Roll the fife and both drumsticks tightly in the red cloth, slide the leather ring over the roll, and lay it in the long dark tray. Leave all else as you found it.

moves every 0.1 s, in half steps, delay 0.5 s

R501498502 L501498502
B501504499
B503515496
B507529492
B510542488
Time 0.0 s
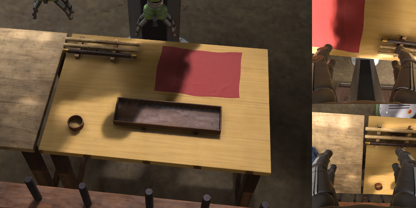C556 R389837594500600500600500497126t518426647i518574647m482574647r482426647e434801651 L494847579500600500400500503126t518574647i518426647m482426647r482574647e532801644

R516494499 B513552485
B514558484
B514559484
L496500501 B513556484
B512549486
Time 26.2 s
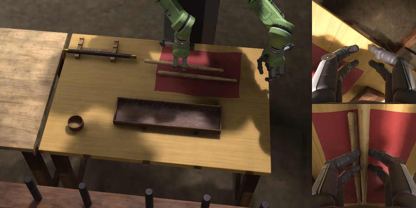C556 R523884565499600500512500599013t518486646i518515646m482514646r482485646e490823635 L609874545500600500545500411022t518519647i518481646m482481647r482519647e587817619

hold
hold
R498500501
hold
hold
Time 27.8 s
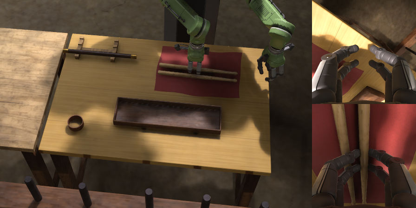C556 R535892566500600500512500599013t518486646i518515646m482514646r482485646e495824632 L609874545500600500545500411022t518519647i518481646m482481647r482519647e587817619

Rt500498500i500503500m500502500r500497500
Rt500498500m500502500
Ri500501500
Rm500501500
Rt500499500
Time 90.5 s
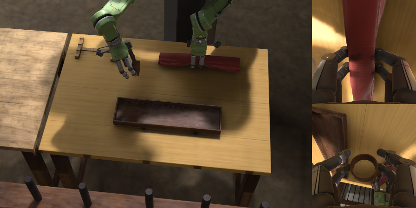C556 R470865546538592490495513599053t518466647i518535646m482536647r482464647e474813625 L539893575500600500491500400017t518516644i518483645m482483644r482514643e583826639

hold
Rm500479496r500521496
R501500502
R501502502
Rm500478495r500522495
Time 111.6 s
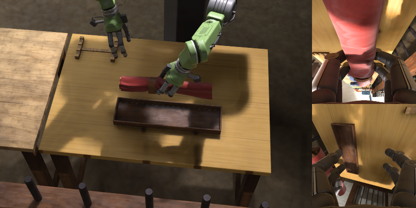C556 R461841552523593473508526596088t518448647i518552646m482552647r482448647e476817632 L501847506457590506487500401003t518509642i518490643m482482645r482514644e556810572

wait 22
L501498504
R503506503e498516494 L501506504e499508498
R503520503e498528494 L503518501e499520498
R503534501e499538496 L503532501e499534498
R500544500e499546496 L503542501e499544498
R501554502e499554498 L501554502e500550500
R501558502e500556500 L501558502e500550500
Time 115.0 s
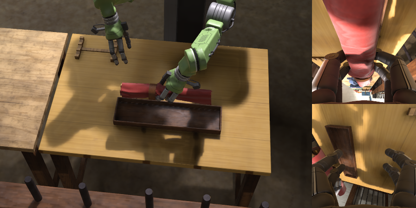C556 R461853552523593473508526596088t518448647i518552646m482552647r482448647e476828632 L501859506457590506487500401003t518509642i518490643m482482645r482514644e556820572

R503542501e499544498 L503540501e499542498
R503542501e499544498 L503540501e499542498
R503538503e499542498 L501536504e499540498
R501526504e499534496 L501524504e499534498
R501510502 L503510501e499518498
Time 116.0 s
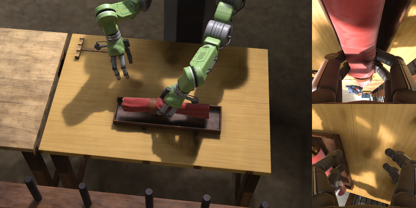C556 R461875552523593473508526596088t518448647i518552646m482552647r482448647e476852632 L501882506457590506487500401003t518509642i518490643m482482645r482514644e556845572

hold
L503506501
L503516501
L503524501
L500528500
L501526502
L501520502
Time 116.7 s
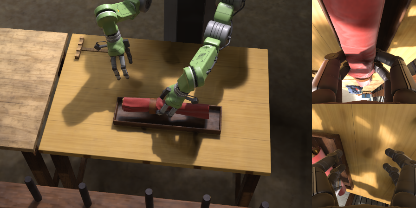C556 R461875552523593473508526596088t518448647i518552646m482552647r482448647e476852631 L501882506457590506487500401003t518509642i518490643m482482645r482514644e556845572

L503512501
L503508501
L503502501
hold
hold
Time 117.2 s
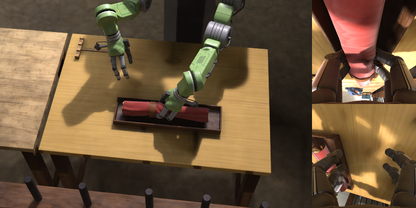C556 R461875552523593473508526596088t518448647i518552646m482552647r482448647e476852631 L501888506457590506487500401003t518509642i518490643m482482645r482514644e556847573

Lt500481490i500529483m500538479r500467481
Lt500493497i500516492m500525489r500480491
Lt500518504i500487503m500495500r500509502
Lt500536504i500466504m500473501r500530503
Lt500539503i500461503m500468501r500534502
L501506504t500537501i500461501m500467500r500534500
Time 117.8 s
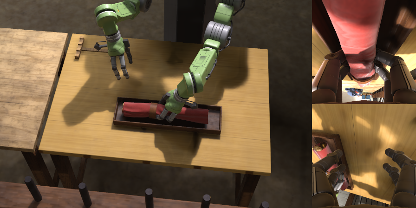C556 R461875552523593473508526596088t518448647i518552646m482552647r482448647e476852631 L501890506457590506487500401003t518509642i518490643m482482645r482514644e556847573

Li500468498m500486499r500514499
Lt500518498i500469497m500498499r500503499
Lt500518498i500467497m500499500r500502500
Lt500520498i500465496
Lt500521498i500463495r500503500
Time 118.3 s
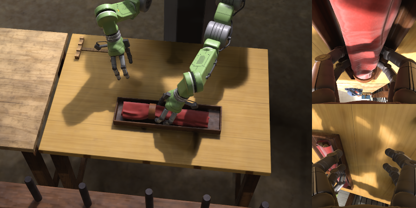C556 R461875552523593473508526596088t518448647i518552646m482552647r482448647e476852631 L501889506457590506487500401058t518540647i518466646m482454647r482545647e556847573

Lt500522498i500460494
Lt500524498i500458494
Lt500525497i500456493r500504500
Lt500526497i500454492
Lt500528497i500452491
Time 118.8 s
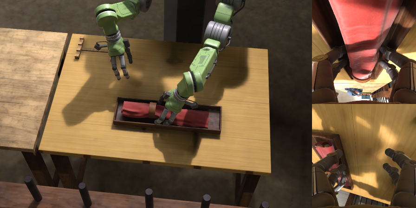C556 R461875552523593473508526596088t518448647i518552646m482552647r482448647e476852631 L501889506457590505487499401060t518541646i518465646m482453646r482546647e556847573

Lt501529496i500450489
Lt501530496i500448488r500505500
Lt500531496i500448488
Lt500532495
Lt500534495i500448488r500505500
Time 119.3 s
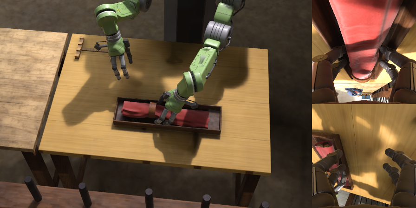C556 R461875552523593473508526596088t518448647i518552646m482552647r482448647e476852631 L501889506457590505487499401060t518541646i518464647m482453647r482546647e556847573

Lt500535494
Lt500536494
Lt500537494r500505500
Lt500537493
Lt500538493r500506500
hold
hold
hold
Lt500538492
hold
Lt500539492r500506499
Lm500498500
hold
hold
hold
Lt500540492
Lm500497500
hold
hold
hold
Lt499540491
Lm500496500
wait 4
Lm500495500r500505500
L503508501t500539492
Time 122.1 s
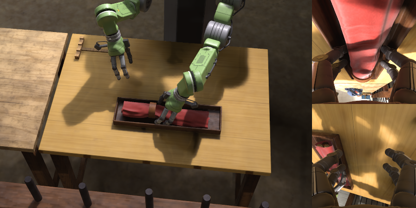C556 R461875552523593473508526596088t518448647i518552646m482552647r482448647e476852631 L501889506457590505487500401062t518543647i518465647m482454647r482547646e556847573

L503504501
L503500501
L503494501
L504492501
L504494501t500525496i500477497m500501500r500499500
L504490501t500501499i500508498m500515499r500484500
L506482500t500485498i500523495m500531496r500468497
L506468498t500471494i500537489m500543489r500456490
L507454502t500502500i500488501m500490501r500509500
L508446504i500474503
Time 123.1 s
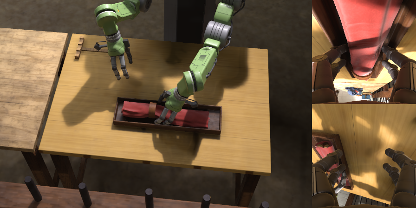C556 R461875552523593473508526596088t518448647i518552646m482552647r482448647e476852631 L501887506457590507487501401070t518545648i518459648m482450647r482551647e556846572

L512444511499500498500i500469505m500470505
L518448523i500487500
L530460545500500494500
L539470565501500489500
L540476575500500487500
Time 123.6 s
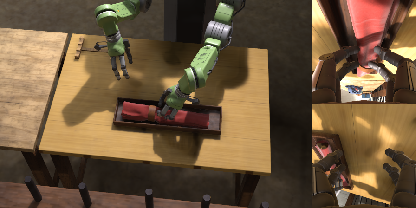C556 R461875552523593473508526596088t518448647i518552646m482552647r482448647e476852631 L502881506457590506487500401028t518528644i518483642m482483642r482517642e557844572

L539478573500500487500
L539480573500502487500
R501500502 L543480576502502487500
L538482570503502489500
L531486555501500491500
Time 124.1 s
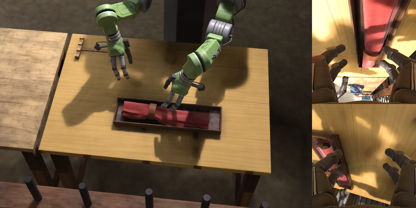C556 R461875552523593473508526596088t518448647i518552646m482552647r482448647e476852631 L509869516461592505488500401077t518547647i518453647m482453647r482546647e559847579

L520492533502500493500
L509498514
L501500504
hold
hold
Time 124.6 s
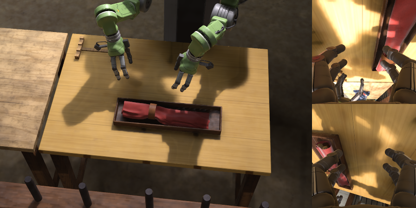C556 R461875552523593473508526596088t518448647i518552646m482552647r482448647e476852631 L519863534470595504488500401077t518547647i518453647m482453647r482547647e565839596

hold
hold
hold
hold
hold
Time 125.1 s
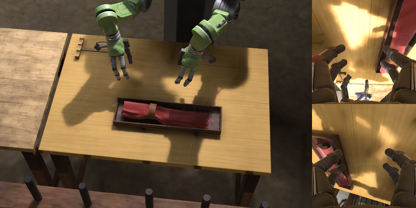C556 R461876552523593473508526596088t518448647i518552646m482552647r482448647e476852631 L521863537473596505488501401077t518547647i518453647m482453647r482547647e565837598

hold
hold
hold
hold
hold
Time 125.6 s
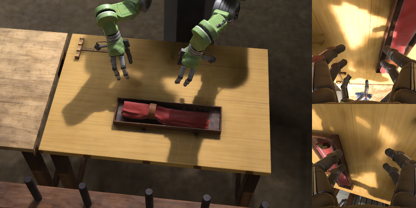C556 R461875552523593473508526596088t518448647i518552646m482552647r482448647e476852631 L521863537473596505488501401077t518547647i518453647m482453647r482547647e565837598

hold
hold
hold
hold
hold
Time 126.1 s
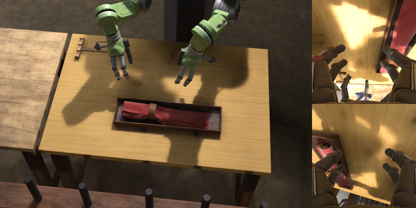C556 R461875552523593473508526596088t518448647i518552646m482552647r482448647e476852631 L521863537473596505488501401077t518547647i518453647m482453647r482547647e565837598

done
